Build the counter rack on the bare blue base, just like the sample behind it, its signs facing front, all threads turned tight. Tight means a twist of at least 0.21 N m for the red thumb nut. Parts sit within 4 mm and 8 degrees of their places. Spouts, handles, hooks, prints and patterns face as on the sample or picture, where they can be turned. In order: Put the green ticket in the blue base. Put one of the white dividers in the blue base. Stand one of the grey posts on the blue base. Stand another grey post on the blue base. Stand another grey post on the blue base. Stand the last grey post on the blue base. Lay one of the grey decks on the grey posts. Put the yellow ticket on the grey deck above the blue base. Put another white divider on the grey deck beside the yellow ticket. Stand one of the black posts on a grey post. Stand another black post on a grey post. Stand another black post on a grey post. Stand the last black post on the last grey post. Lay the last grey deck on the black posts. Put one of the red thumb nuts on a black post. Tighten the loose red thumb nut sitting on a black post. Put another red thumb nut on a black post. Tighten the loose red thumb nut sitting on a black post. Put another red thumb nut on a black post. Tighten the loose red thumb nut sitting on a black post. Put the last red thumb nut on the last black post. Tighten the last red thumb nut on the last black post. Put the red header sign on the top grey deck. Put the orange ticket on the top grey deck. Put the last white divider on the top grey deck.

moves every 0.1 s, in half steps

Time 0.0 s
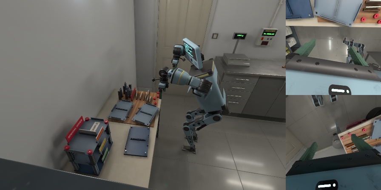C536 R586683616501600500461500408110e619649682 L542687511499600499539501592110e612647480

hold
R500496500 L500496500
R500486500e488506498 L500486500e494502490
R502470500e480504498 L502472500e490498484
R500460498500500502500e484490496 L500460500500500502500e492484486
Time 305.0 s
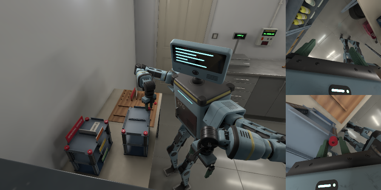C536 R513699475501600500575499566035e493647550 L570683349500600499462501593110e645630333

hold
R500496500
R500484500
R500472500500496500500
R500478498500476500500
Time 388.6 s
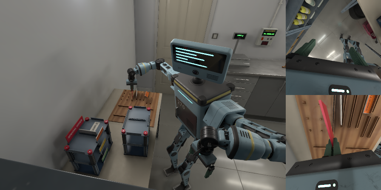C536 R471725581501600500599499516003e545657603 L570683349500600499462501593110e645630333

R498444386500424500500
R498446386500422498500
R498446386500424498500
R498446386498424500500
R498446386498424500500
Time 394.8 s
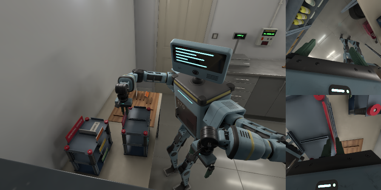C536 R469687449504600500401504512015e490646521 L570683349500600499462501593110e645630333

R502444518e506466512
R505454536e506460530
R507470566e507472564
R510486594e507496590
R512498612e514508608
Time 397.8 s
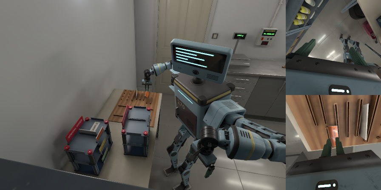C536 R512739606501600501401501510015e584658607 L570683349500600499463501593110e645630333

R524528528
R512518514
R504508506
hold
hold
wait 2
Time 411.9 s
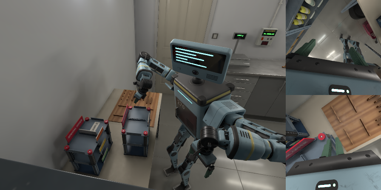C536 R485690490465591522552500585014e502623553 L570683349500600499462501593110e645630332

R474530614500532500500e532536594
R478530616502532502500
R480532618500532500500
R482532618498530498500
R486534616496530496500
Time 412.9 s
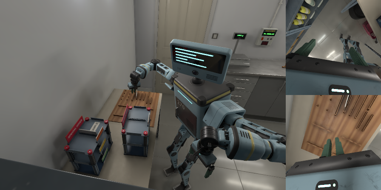C536 R477710553490597524591499541014e534657598 L570683349500600499462501593110e645630332

R502550606484530494500
R504552604484530496500
R508556604484532496500
R510560600482532496500
R512564598482530498500
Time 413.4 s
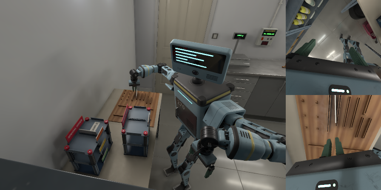C536 R478725582500600509599499512014e551669604 L570683349500600499462501593110e645630332

R514562594486524500500
R513560586490518500500e526520502
R509552570494512500500
R505542554
R505530534500502500500
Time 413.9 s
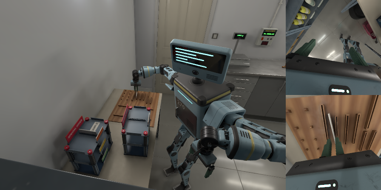C536 R481739602501600500600499497014e557672605 L570683349500600499462501593110e645630332

R502518518
hold
R498502502
R498500500
hold
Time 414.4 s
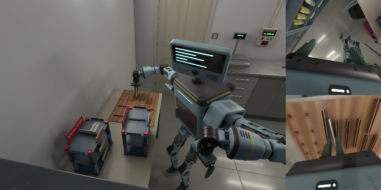C536 R482743606501600500600499497014e557672605 L570683349500600499462501593110e645630332

hold
R500508500
R500518500
R500530500e490488500
R500536500e484480500
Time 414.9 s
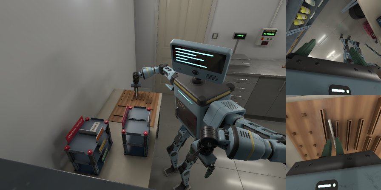C536 R482748606501600500600499497014e555671605 L570683349500600499462501593110e645630332

R500530500e486482500
R500522500e490488500
hold
R500502500
hold
hold
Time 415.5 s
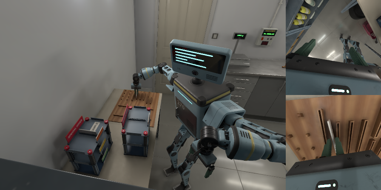C536 R482752606501600500600499497014e553668604 L570683349500600499462501593110e645631332

R500500500500500500486
hold
hold
hold
hold
hold
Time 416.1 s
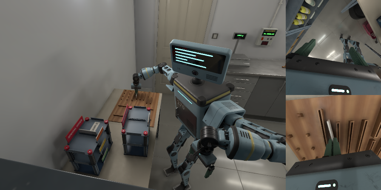C536 R482752606501600500600499497003e553668604 L570683349500600499462501593110e645631332

R500490500
R500478500
R500466496e508490502
R500458488e510488502
R497452468500498500500
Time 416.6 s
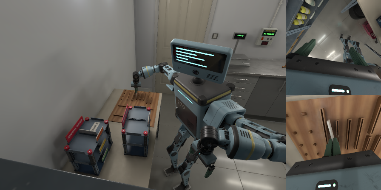C536 R481744605500600500600500497003e555667605 L570683349499600499463501593110e645629333

R499448448500494498500
R495438424500488500500
R494434406500480500500
R494434396500474500500e480496494
R496434394500470498500e470496492
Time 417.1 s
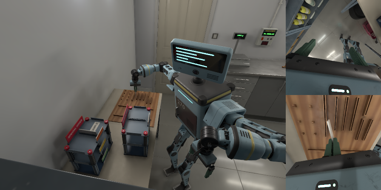C536 R480728583500600500599500511003e554665605 L570683349500600499462501593110e645630333

R496434394500468498500
R494434392498468500500
R496438392498468500500
R498436392498468500500
R498436394500470500500
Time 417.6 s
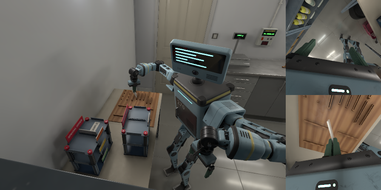C536 R479710553501600500591499541003e540660601 L570683349500600499462501593110e645630332

R498436394500470498500
R500436392498468498500
R500436392498468500500e429450453
R500436394500468500500e431438443
R500434394500470500500
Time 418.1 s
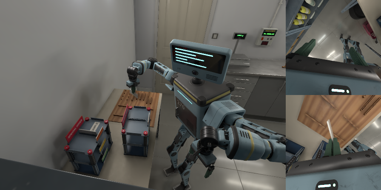C536 R479692524501600500575499566003e520647588 L570683349500600499462501593110e645630332

R502438392498470500500
R504442392498468500500
R504444390500468500500
R506448388500468500500e453448409
R510454384498468500500e460450405
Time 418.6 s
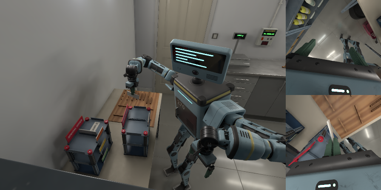C536 R480677494502600501552499585003e505633566 L570683349500600499462501593110e645630333

R514460384498468500500
R518470384500466500500
R522480382500468500500
R526498382498468500500
R528516388498470500500
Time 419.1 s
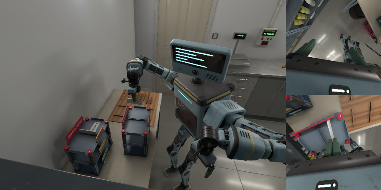C536 R486670461502600501524499597003e497625537 L570683349500600499462501593110e645630333

R525536410498478502500e491500418
R517552438500488502500
R507562468
R502562488e486538492
R500548498498500500500e488534500
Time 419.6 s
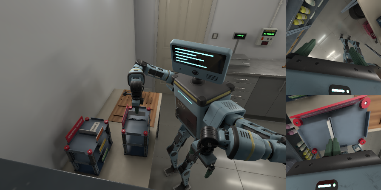C536 R490684446501600501513499599003e494629523 L570683349500600499463501593110e645630332

R500530500
R500514500
hold
hold
R500500502
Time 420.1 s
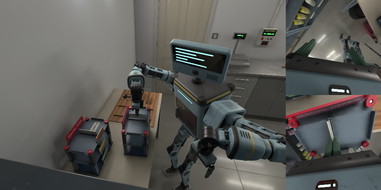C536 R490688446501600500513500599003e493632523 L570683349500600499462501593110e645630332

hold
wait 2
R500502500
R500506500
R500510502
R500510502
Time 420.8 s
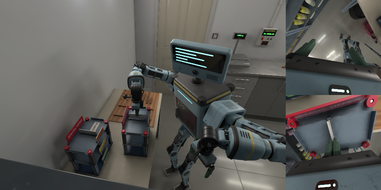C536 R490689446501600500513500599003e493633524 L570683349500600499462501593110e645630332

R500510500
R500510500
R500510500
R500510500
R500510500500500498500
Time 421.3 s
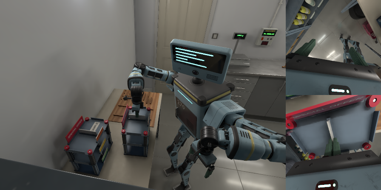C536 R490692446501600500513500599003e492634524 L570683349500600499462501593110e645630332

R500510500
R500510500
R500510500
R500506500
R500506500
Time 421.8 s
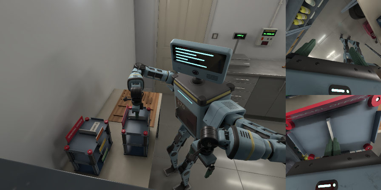C536 R490694446502600500513500599003e492635524 L570683349500600499462501593110e645630332

hold
hold
hold
R500500500
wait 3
R500500500500500500511
hold
hold
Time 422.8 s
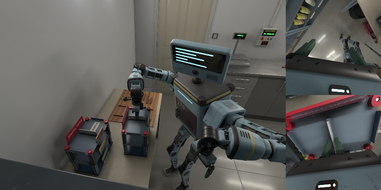C536 R490694446502600500513500599014e492635523 L570683349500600499462501593110e645630332

hold
R500498500
R500490500
R500480504500500500540
R500470510500500500540
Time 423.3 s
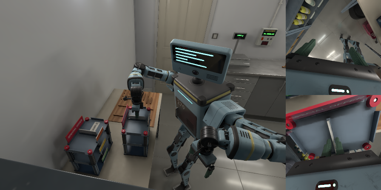C536 R490692447502600500513499599021e492634524 L570683349500600499462501593110e645630332

R498466528500500500540
R495470558500500500540
R495480586500500500531
R494490610
R492496622
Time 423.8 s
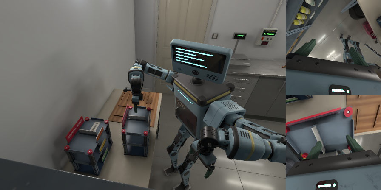C536 R489685465501600500513500599080e495633542 L570683349500600499462501593110e645630332

R492498626e536514617
R494496626
R494496624
R494498626
R492498626
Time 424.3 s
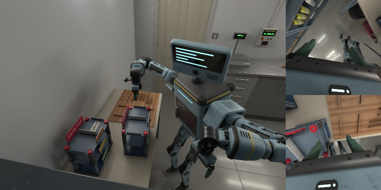C536 R487684496502600500512500599080e507640573 L570683349500600499462501593110e645630332

R492496624
R492496620
R494498612
R496498594
R495498570
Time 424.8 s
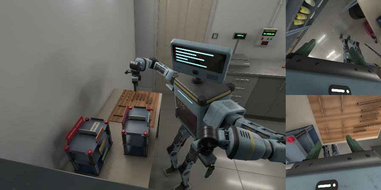C536 R485683530502600499512500599080e525650593 L570683349500600499462501593110e645630332

R497498544
R498500524
R498500510
hold
hold
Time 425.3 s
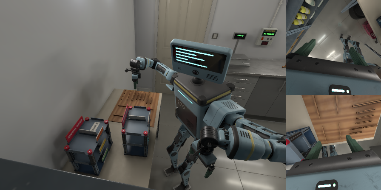C536 R485683537502600500512500599080e529652595 L570683349500600499462501593110e645630332

hold
hold
hold
hold
hold
